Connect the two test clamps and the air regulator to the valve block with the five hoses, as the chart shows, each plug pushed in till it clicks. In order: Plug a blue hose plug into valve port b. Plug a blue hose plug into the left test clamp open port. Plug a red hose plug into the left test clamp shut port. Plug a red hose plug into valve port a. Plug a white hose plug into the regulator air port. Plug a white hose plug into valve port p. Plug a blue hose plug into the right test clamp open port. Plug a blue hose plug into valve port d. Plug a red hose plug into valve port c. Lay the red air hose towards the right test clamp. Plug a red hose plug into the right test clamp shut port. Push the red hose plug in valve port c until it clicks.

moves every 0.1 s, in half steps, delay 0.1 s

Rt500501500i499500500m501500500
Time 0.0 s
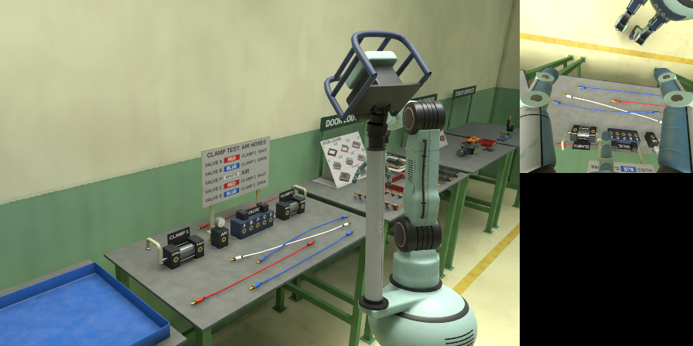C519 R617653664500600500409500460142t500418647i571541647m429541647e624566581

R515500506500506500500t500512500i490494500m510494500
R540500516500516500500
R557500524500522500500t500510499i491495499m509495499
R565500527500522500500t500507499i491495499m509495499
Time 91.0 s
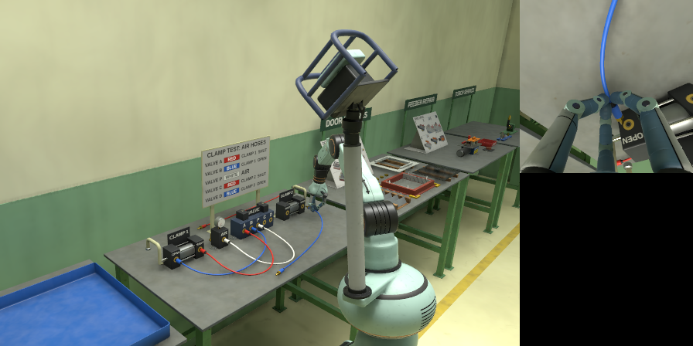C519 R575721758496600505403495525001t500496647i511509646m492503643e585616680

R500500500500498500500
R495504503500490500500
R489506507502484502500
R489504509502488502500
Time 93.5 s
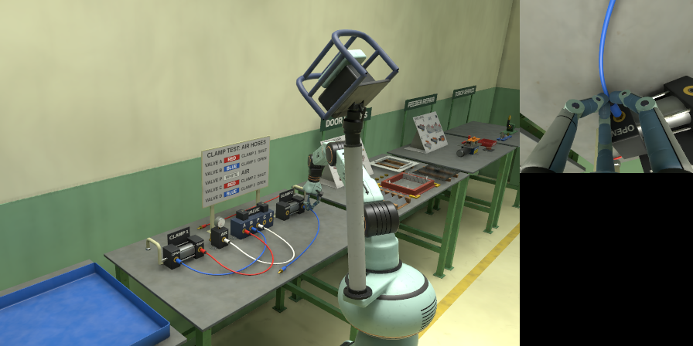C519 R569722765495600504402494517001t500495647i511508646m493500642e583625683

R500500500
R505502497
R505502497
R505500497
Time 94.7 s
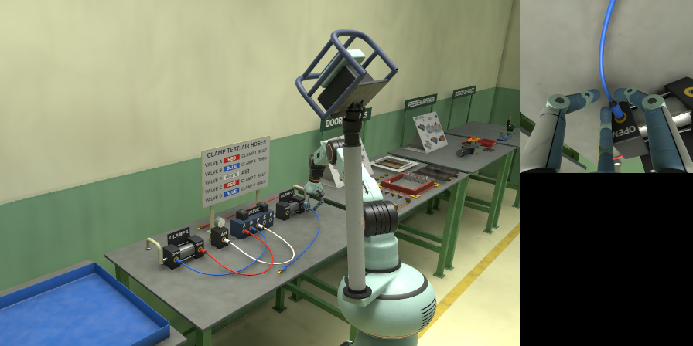C519 R570722764494600505402493517033t500475646i521512646m479511646e584623683

R503478490500494500500
R503460478500490500500
R495454451500480498500
R482458423498470498500
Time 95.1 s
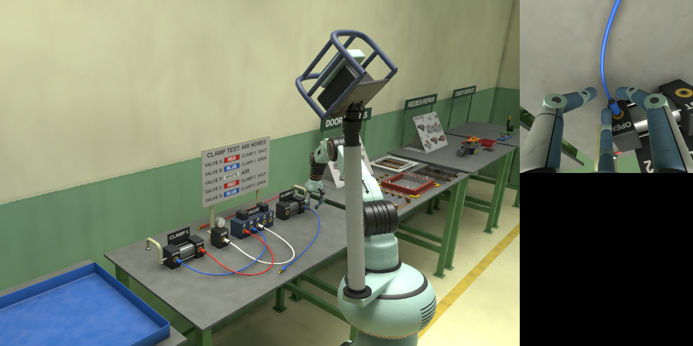C519 R570716760494600505401493511034t500475647i521512646m478513647e583613678

R472468407498466498500m501499500
R467482403498464498500
R466492398498464498500
R466500398496466497500
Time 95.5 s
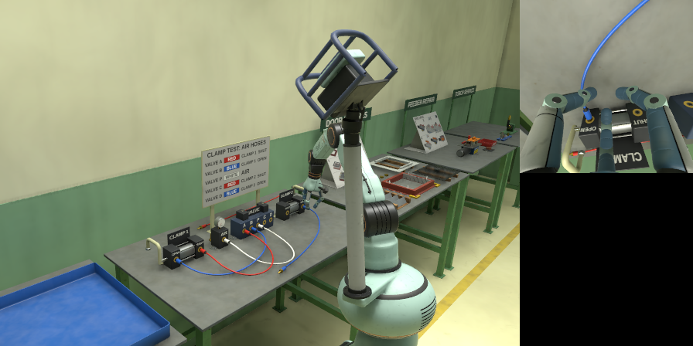C519 R564710740494600504401495484033t500475647i521512646m479512647e580597665

R468502399496466497500
R468504399498464498500
R466504398498464500500
R466504396498466500500
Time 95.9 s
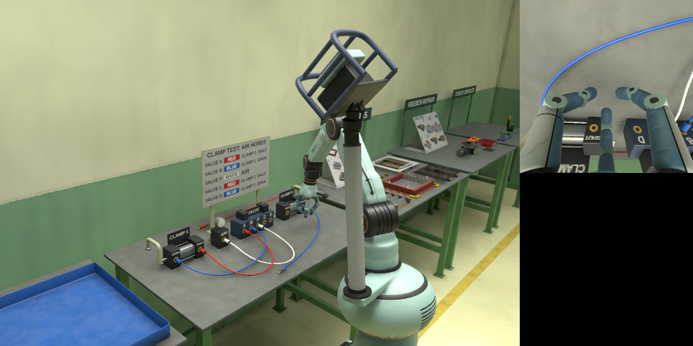C519 R557711717495600502409496459033t500475647i521512646m479512647e577588653

R466502396498466498500
R466502398498466498500
R466502398498464498500
R466504396498464498500
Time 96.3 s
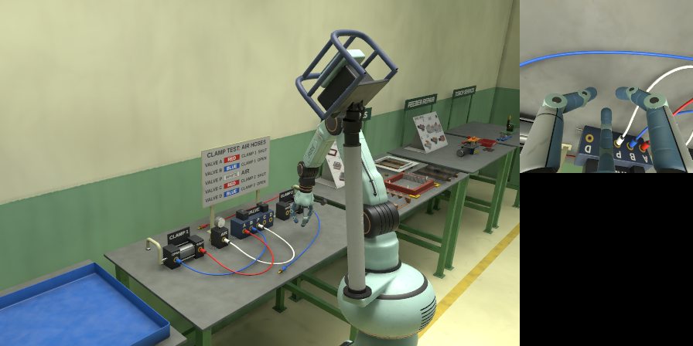C519 R550712694496600500423498436033t500475647i521512646m479512647e574581642

R466504396498466500500
R466502396498466500500
R468502397500466498500
R466504396500466498500
